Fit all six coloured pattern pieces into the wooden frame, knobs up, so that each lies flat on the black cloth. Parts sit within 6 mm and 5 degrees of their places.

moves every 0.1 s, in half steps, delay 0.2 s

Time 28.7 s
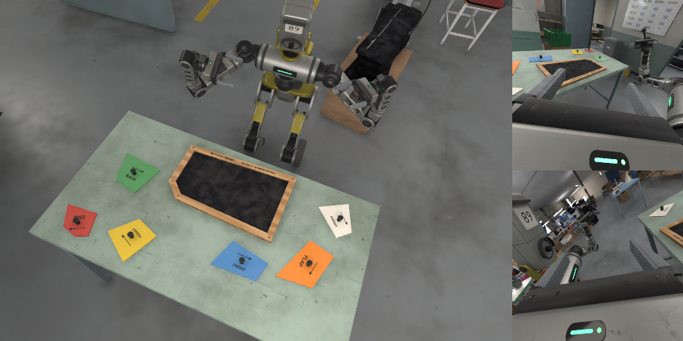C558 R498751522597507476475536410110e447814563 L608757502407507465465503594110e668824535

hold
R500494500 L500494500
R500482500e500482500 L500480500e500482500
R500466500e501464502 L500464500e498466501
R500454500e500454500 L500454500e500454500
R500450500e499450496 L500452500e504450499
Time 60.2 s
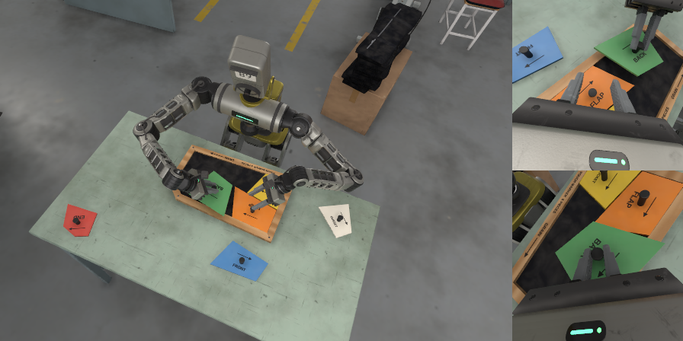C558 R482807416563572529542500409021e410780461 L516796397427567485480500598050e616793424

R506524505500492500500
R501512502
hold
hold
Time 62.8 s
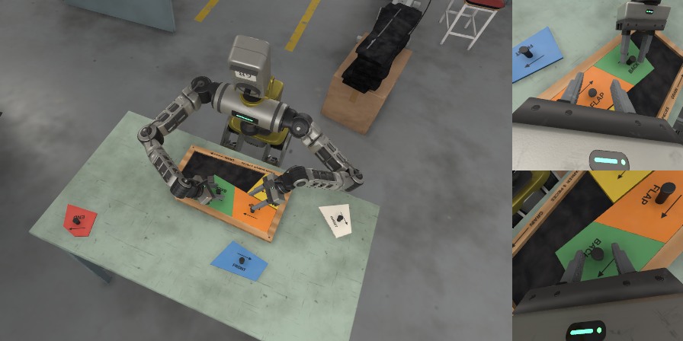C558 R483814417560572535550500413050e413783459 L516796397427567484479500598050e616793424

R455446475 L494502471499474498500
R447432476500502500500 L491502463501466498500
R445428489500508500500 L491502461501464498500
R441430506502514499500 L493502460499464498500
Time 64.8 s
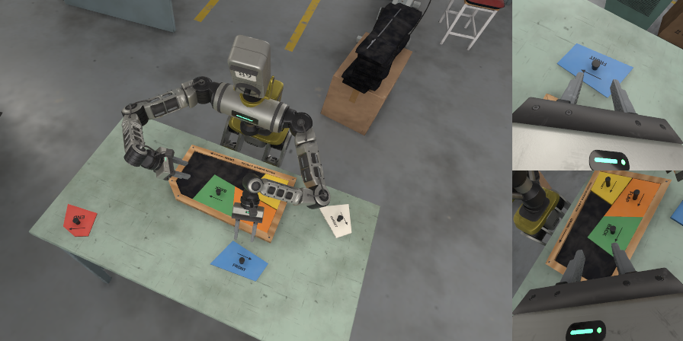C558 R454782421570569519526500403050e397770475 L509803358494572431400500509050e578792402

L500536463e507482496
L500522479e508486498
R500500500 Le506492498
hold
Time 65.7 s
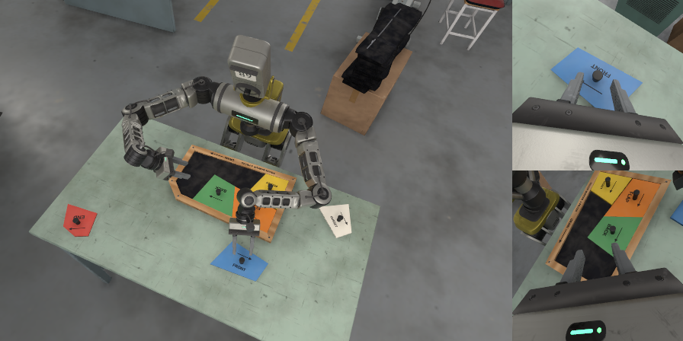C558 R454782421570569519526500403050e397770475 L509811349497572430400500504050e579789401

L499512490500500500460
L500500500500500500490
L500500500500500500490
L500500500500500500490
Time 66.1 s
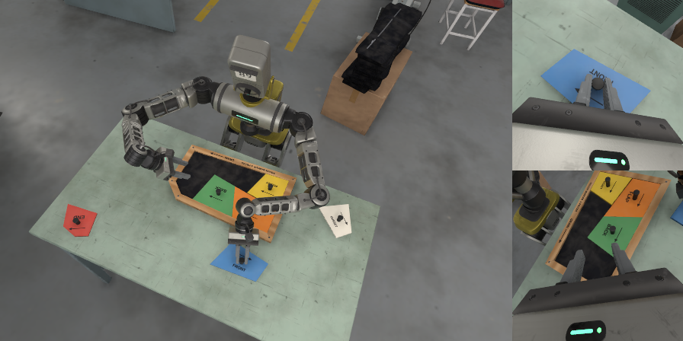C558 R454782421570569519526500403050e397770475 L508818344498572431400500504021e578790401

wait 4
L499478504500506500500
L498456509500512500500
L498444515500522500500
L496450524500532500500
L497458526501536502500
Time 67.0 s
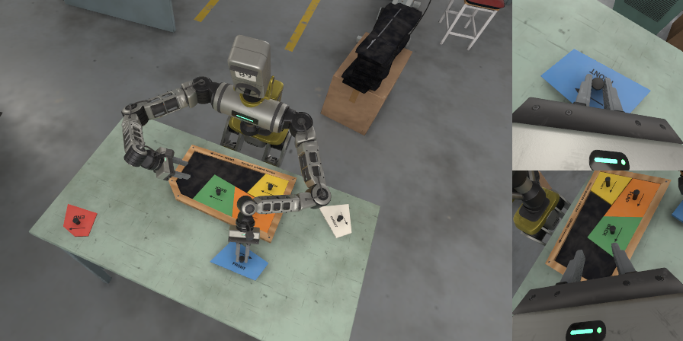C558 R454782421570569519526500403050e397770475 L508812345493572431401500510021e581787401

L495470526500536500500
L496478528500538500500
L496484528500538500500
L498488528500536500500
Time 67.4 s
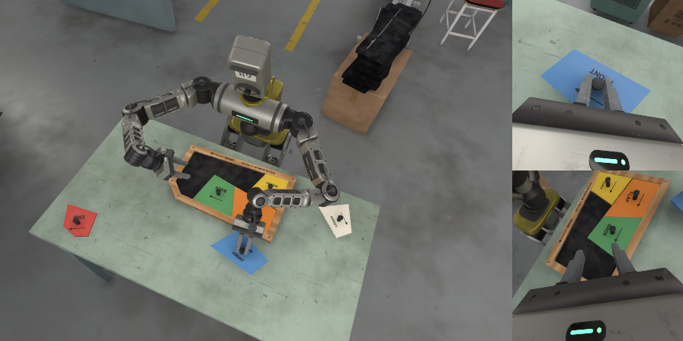C558 R454782421570569519526500403050e397770475 L507804351475572435407500537021e589784403

L496494530500536500500
L496496530500536500500
L496498530500536500500
L496500530500538500500
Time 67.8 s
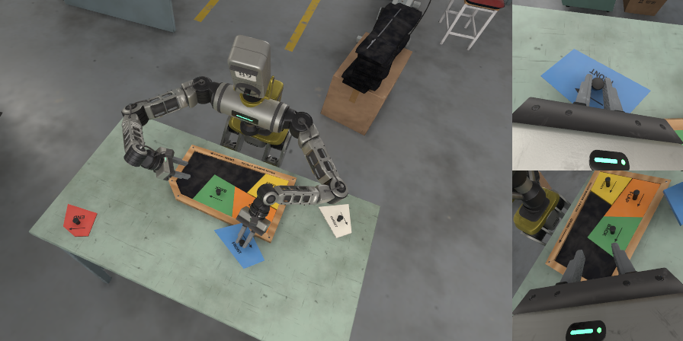C558 R454782421570569519526500403050e397770475 L506802357457572445421500562021e597783406

L496500530500538500500
L496500530500536500500
L497500532500536500500
L497500534500538500500
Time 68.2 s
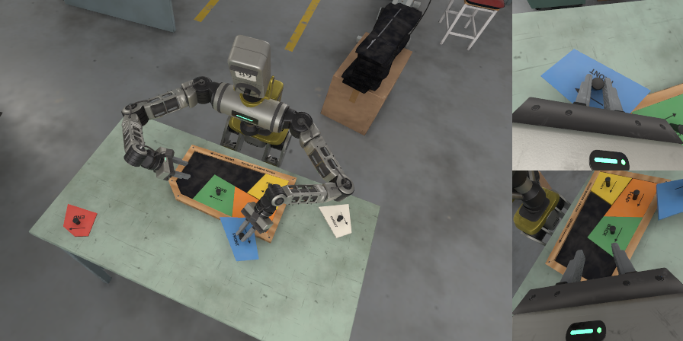C558 R454782421570569519526500403050e397770475 L505801364444572459442500581021e602783409

L497500534502538499500
L497500532502536499500
L497500534500536500500
L497498534500538500500
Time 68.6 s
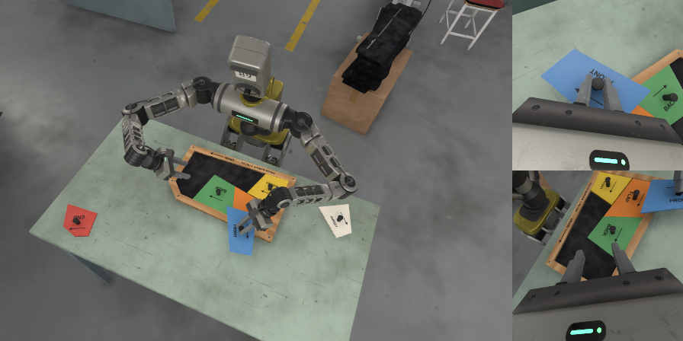C558 R454782421570569519526500403050e397770475 L505801371435572477467500594021e604783410

L498498536500538500500
L498500536500538500500
L498500536500536500500
L498500538500536500500e494496495
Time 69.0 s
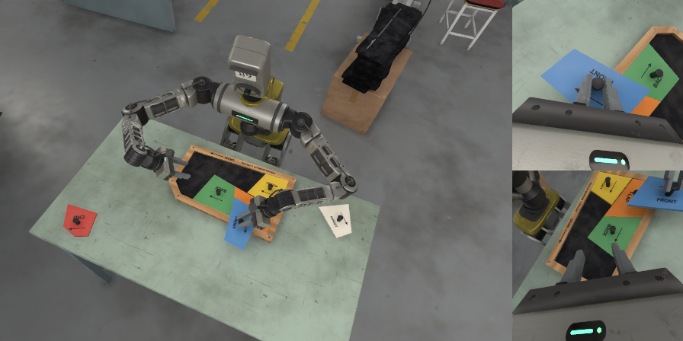C558 R454782421570569519526500403050e397770475 L504801379431572496495500600021e604784410

L498500538500538500500e492496494
L498500538500538500500e485504492
L497500540500536500500
L497500540500536500500
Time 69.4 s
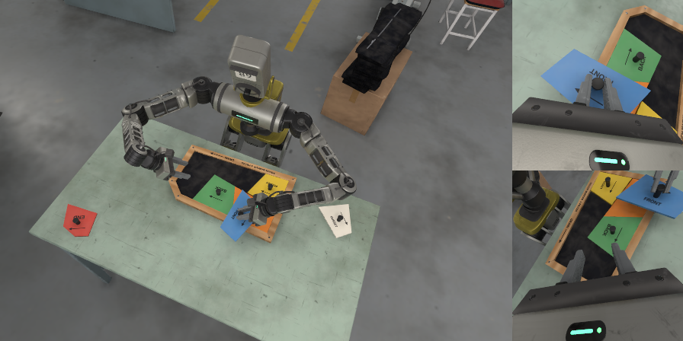C558 R454782421570569519526500403050e397770475 L504801387432572516523500597021e602784409

L499498540500536500500
L500498542500538500500
L498500542500538500500
L498500542500536500500
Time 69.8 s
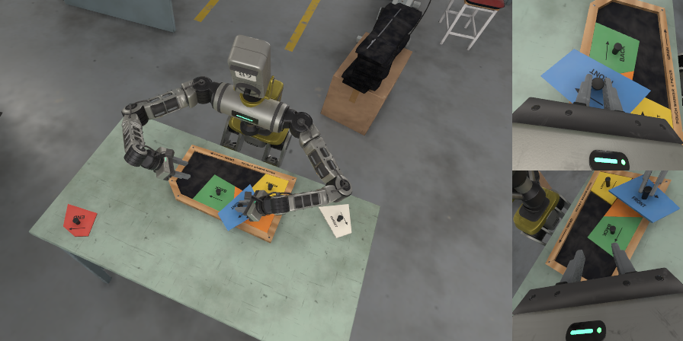C558 R454782421570569519526500403050e397770475 L504801396439572534549500587021e597786407

L498500544500536500500
L499500548500536500500
L499500548500538500500
L499498548502538499500
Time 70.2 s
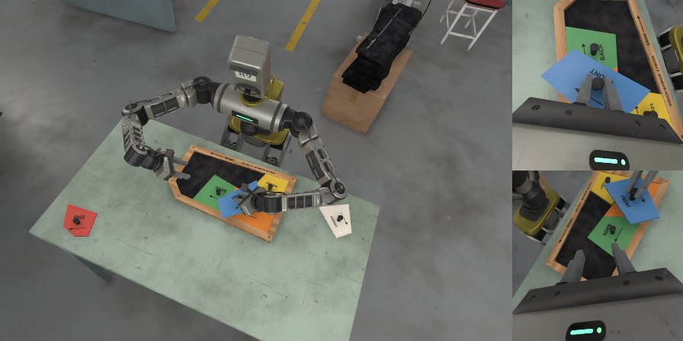C558 R454782421570569519526500403050e397770475 L503801406451572550572501570021e592787404

L499498548502536499500
L498500551500536500500
L499500554500536500500
L498500557500536500500
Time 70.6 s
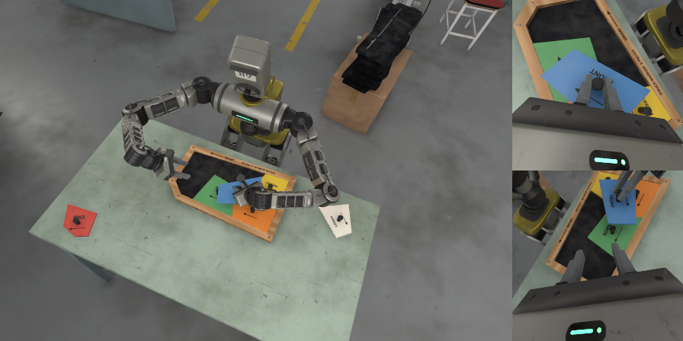C558 R454782421570569519526500403050e397770475 L503801417467572562588500547021e584788402

L498500559500538500500
L499508561500538500500
L497518561500536500500
L497532555500530500500
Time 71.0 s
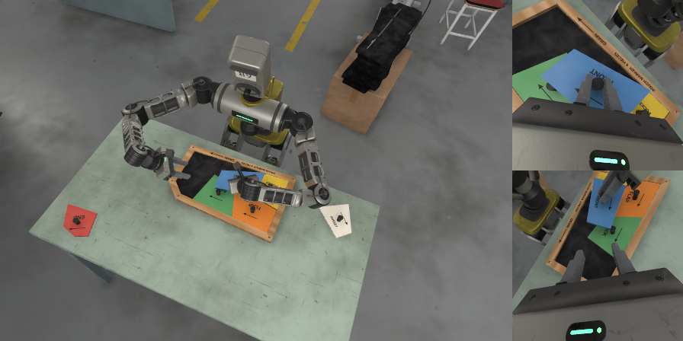C558 R454782421570569519526500403050e397770475 L502802430486572568598500519021e575789401

L498542544500522500500
L501538527500512500500
L501528510500504500500
L499514502
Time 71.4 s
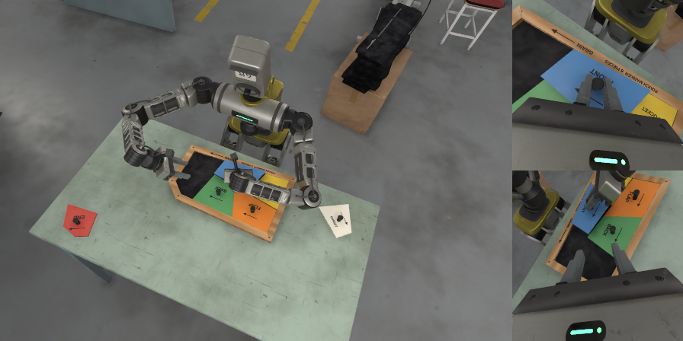C558 R454782421570569519526500403050e397770475 L502809441501572569600500499021e570794401

L500504500500500500500
hold
hold
L500500500
L499502502
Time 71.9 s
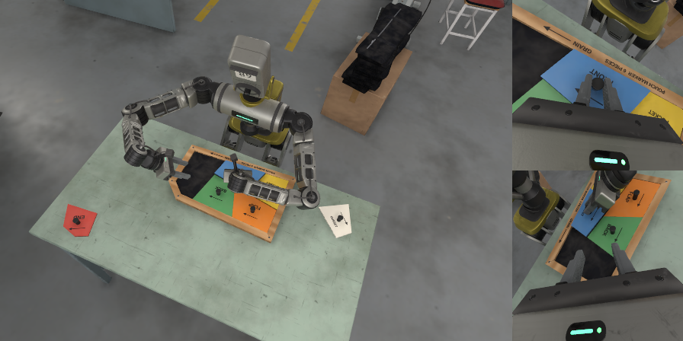C558 R454782421570569519526500403050e397770475 L502812441501572569600500498021e570795402

L501508502
L500512500
L502510499
L504506499
L504504499
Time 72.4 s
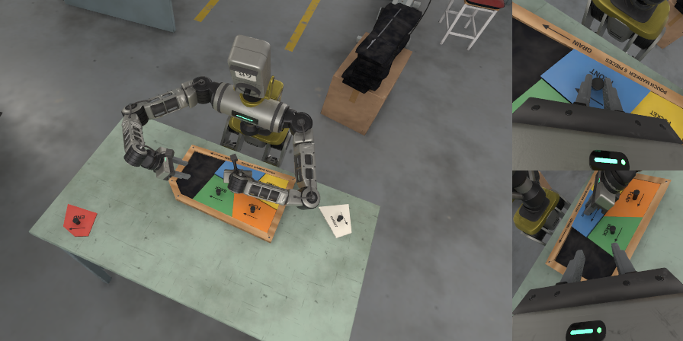C558 R454782421570569519526500403050e397770475 L502814442501572569600500498021e570796402

L502504499
hold
hold
L500500500
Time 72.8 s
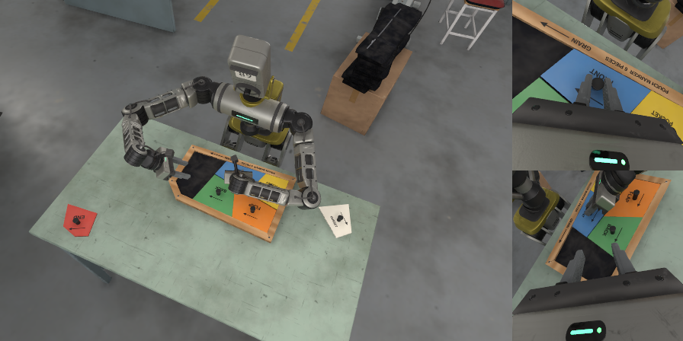C558 R454782421570569519526500403050e397770475 L503815442501572570600501498021e571797403

hold
hold
hold
L500500500500500500529
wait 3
R496500499500504500500 L501494496
R484502494500510500500 L499482484
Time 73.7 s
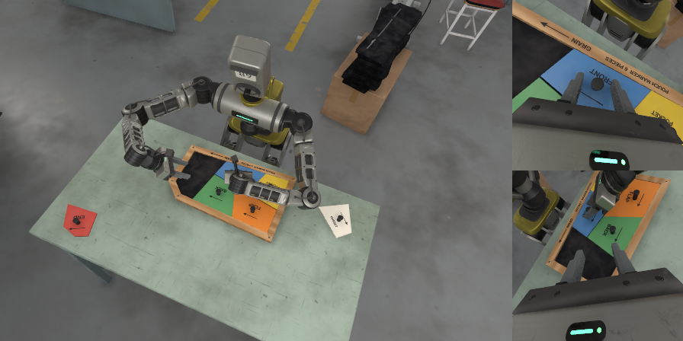C558 R454782421570569519526500403050e397770475 L503815442501572570600501498050e571797403

R470502490500518500500 L499466467e500460485
R454504484500528500500 L498448451e500436479
R444504481500534500500 L505432451500498500500e509428481
R441506482500536500500 L518426470502492499500e524442489
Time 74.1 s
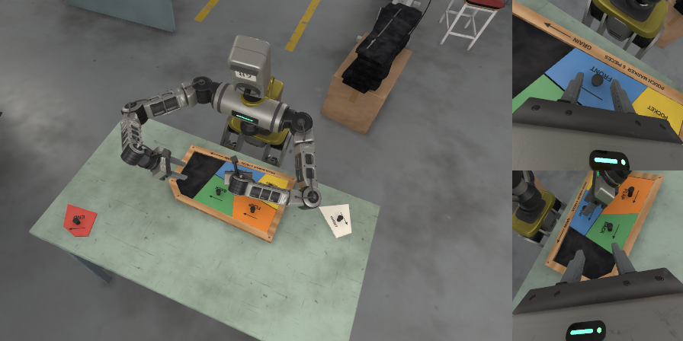C558 R449782419571569511516500401050e394770480 L503809436501572570600501498050e571789400

R441506482499536498500 L532426497502486499500
R440506480499536498500 L542434523502480499500
R440506480500536500500 L549442540504478499500
R441506482500536500500 L550448542504478501500
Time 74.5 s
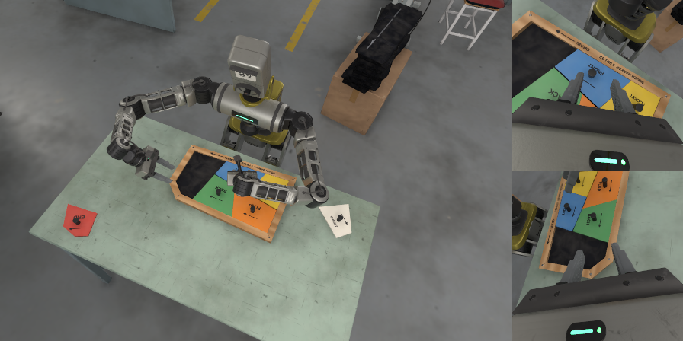C558 R436784415572569492488500401050e391771488 L508793432495571570600501506050e579779399

R441508482500536500500 L542458536502480501500
R438508480500536500500 L529472527502486499500
R438508480500536500500 L517486516504492499500
R438510480498536501500
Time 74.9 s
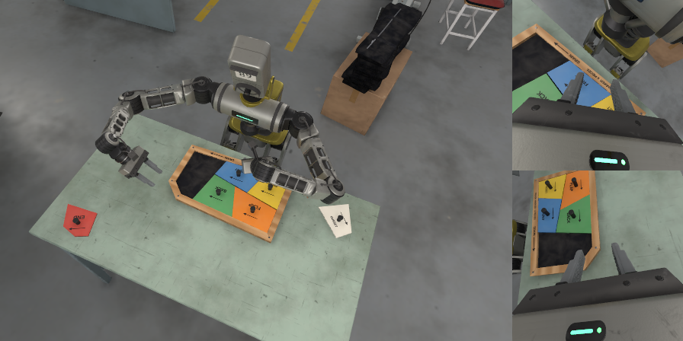C558 R423785411567569472462500408050e389771495 L517783440484570569598501522050e592775402

R438510480498536501500
R436512481500536500500 L500500500
R437512483500536500500
R437512483500536500500
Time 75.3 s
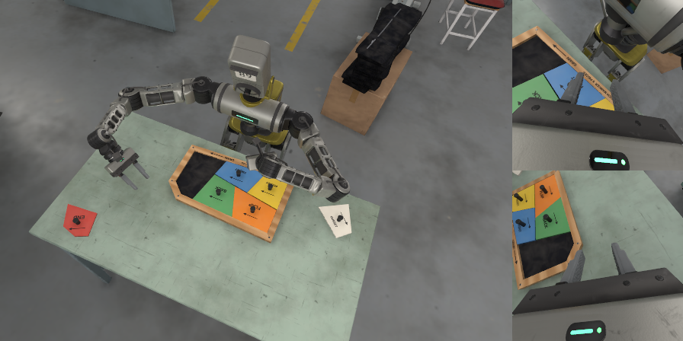C558 R409787406557568455438500422050e388772500 L519782442483569570597500524050e593775403

R437514483500536500500
R435516483500538500500
R435516483498536501500
R437516483498536501500
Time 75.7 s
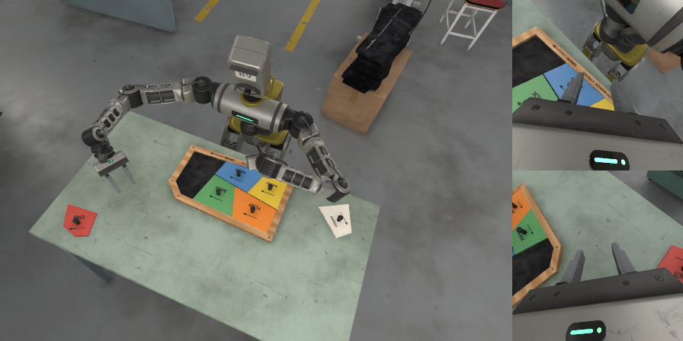C558 R395790403543568441419500442050e387772503 L519782442483569570597500524050e593775403

R435516485500536500500
R433516486500536500500e499494504
R435516485498536501500
R435516485498536501500
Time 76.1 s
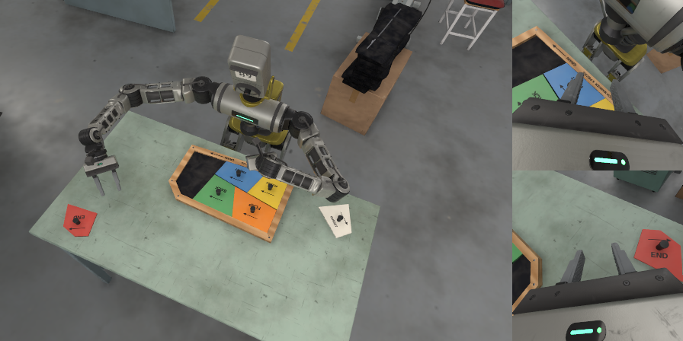C558 R380794399525568431406500466050e387772505 L519782442483569570597500524050e593775403

R435518485500536500500
R433520486500536500500
R433520486498536501500
R433522486498536501500
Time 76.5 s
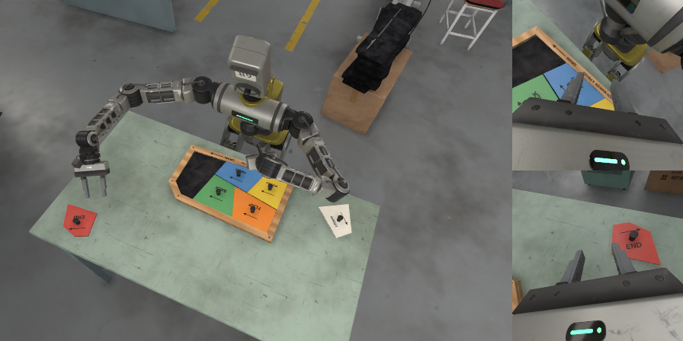C558 R366798396505568427400500493050e387772503 L519782442483569570597500524050e593775403

R440528480500532500500
R455540465500524500500
R471548458501512502500
R486540467501504502500
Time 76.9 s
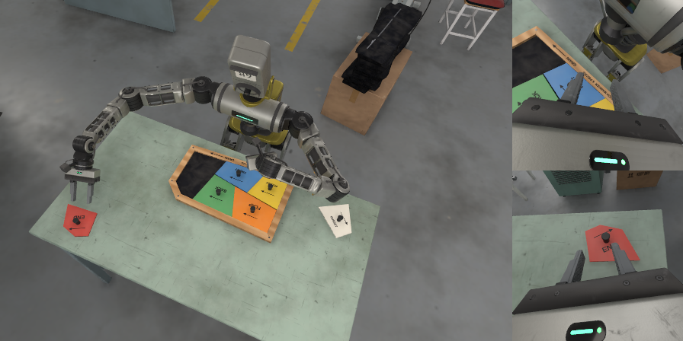C558 R352804392487567427402500518050e389774496 L519782442483569570597500524050e593775403

R494522479
hold
hold
R500500500
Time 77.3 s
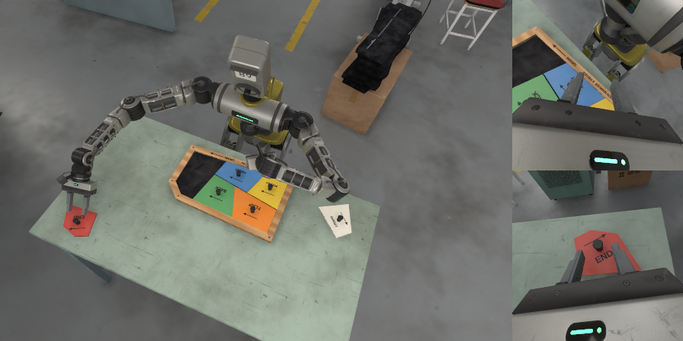C558 R349811385484567428402500521050e391776489 L519782442483569570597500524050e593775403

hold
R499512490
R494536464
R491546455
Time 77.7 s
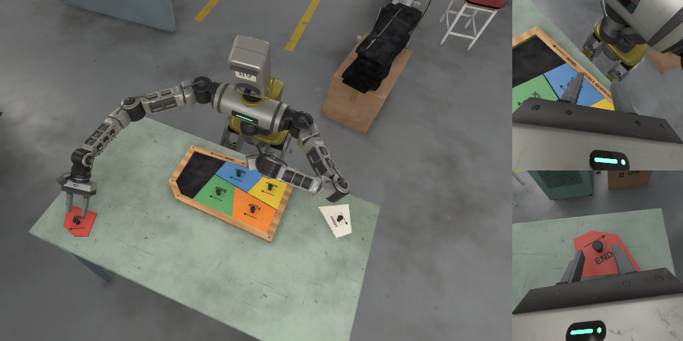C558 R349812385484567428402500521050e391776488 L519782442483569570597500524050e593775403

R496530472
hold
R498500501
R498500501500500500460
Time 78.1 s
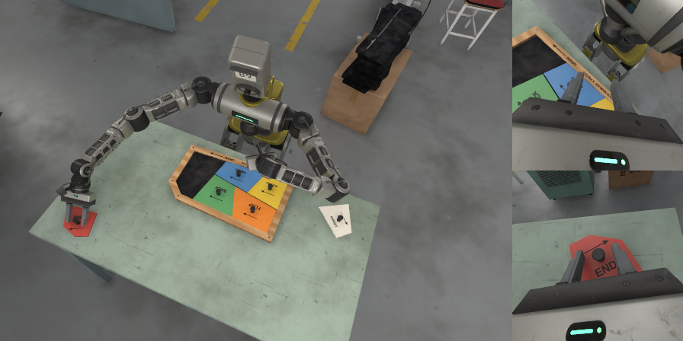C558 R348818378484567428402500521050e396778479 L519782442483569570597500524050e593775403

R500500500499500498460
R500500500500500500460
R500500500500500500479
hold
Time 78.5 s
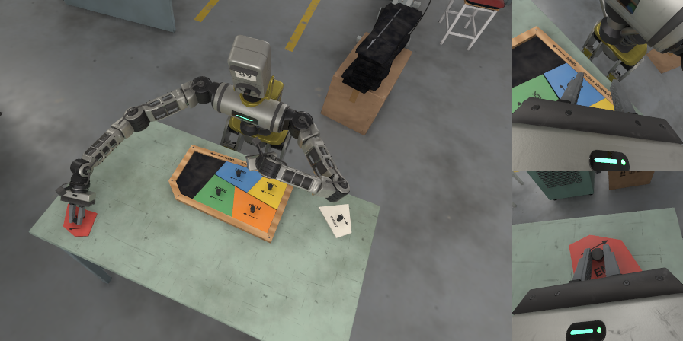C558 R347818379484567427402500521021e396779478 L519782442483569570597500524050e593775403

R500500500
R500488500
R500460500
R500432500
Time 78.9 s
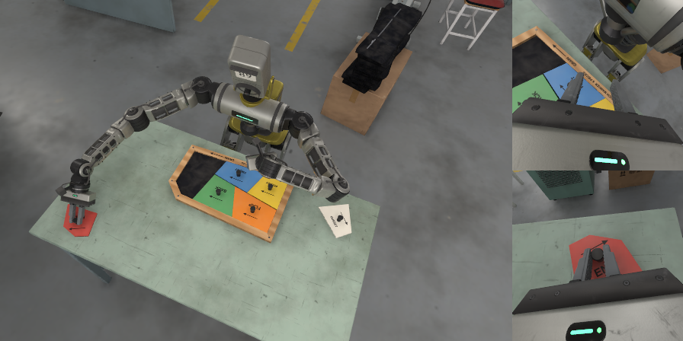C558 R348817378484567428402500521021e396778479 L519782442483569570597500524050e593775403

R500422500
R500436500
R500466500
hold
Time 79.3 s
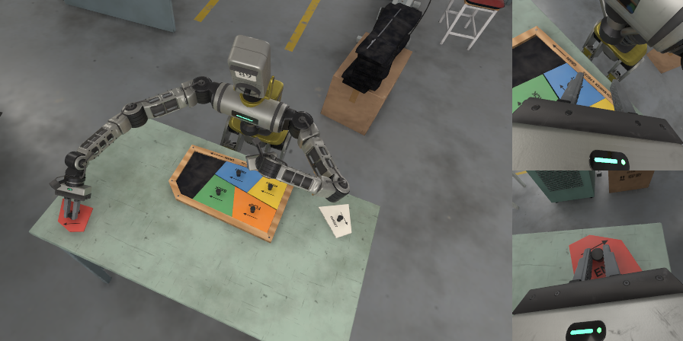C558 R347802379484567428402500521021e395772479 L519782442483569570597500524050e593775403

hold
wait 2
R502500499
hold
R500500500
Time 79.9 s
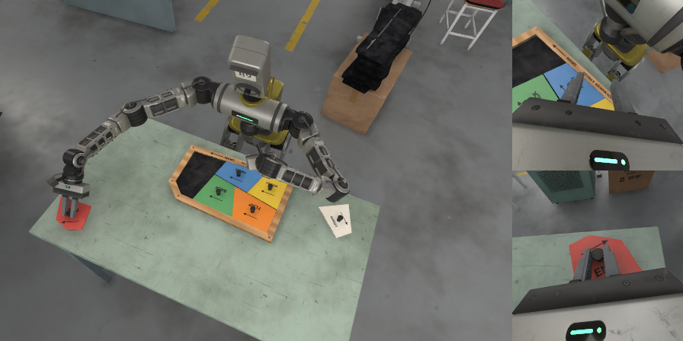C558 R348801378485567427402500521021e395771479 L519782442483569570597500524050e593775403

hold
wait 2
B494500500
B481500500
B466500500
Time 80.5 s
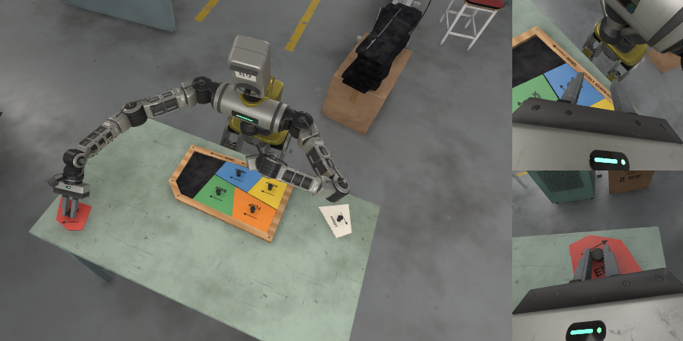C558 R348802379485567428402500521021e395771479 L519782442483569570597500524050e593775404

B454500500
B446500500
B443500500
B445500500
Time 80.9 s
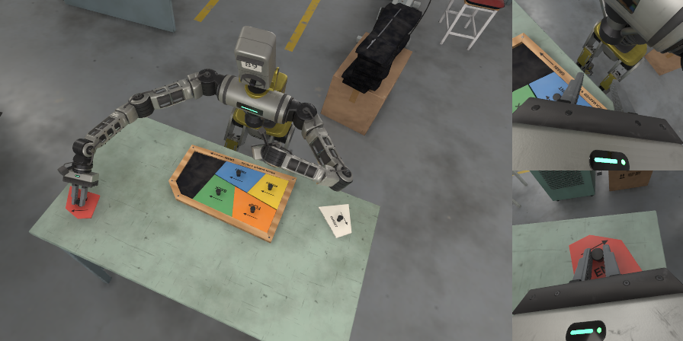C558 R355802396485567428402500521021e403771496 L526782459483569570597500524050e600775421

B452500500
R499502498 L499500498 B463500500
B477500500
hold
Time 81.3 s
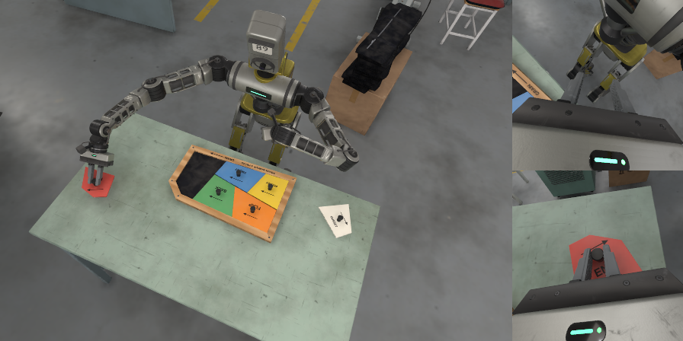C558 R363801416484567427402500521021e411771516 L534782480483569570597500524050e609775441

hold
hold
hold
hold
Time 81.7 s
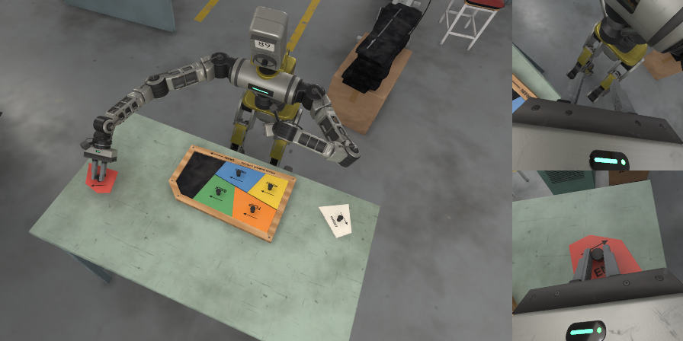C558 R364802418485567428402500521021e412771518 L535782481483569570597500524050e609775442

hold
R502500501
R521498502500504500500
R543498504500508500500
R569498507500510500500
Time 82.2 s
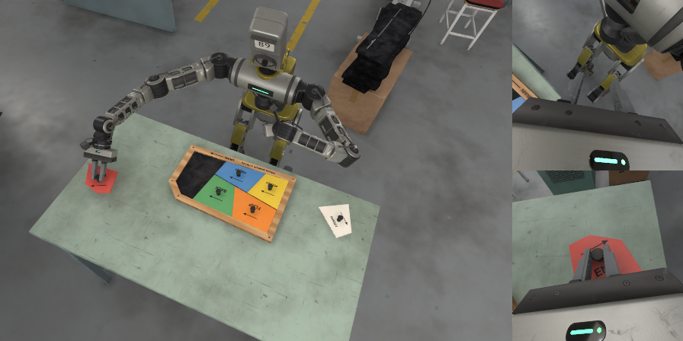C558 R365802418484567428402500522021e410771520 L535782481483569570597500524050e609775442

R588498510500514500500
R598500509500516500500
R600500509499516498500
R600500509499516498500
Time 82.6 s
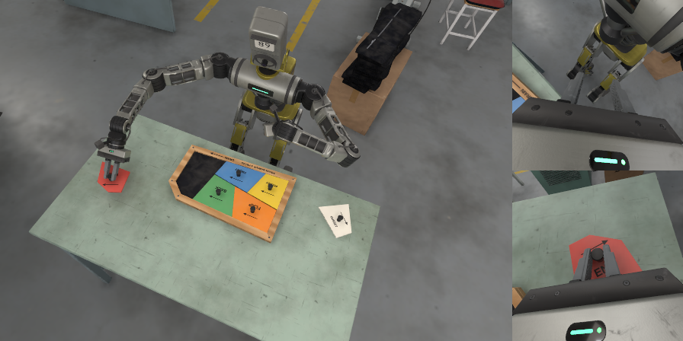C558 R381801420477567429405499531021e406770530 L535782481483569570597500524050e609775442

R600500509499516498500
R600500509501516498500
R598500509501516498500
R598498509500516500500
